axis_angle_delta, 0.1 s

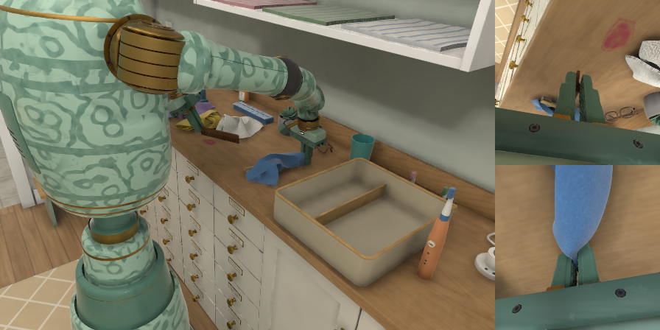R 595 -98 14, 9 0 -100, 0 100 0, 4. L 358 171 82, 34 -37 -87, 90 40 18, 7. Base. Camera -200 -851 600, 52 70 -49, 81 -58 3

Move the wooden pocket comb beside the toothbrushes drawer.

right position: 0.0 0.0 -0.1; rotation: -0.12 -0.97 0.20 0.2; gripper: 0.4
left position: 0.2 2.2 -0.6; rotation: 0.11 -0.45 -0.89 6.2; gripper: 0.5
base: 0.0 0.0 0.0
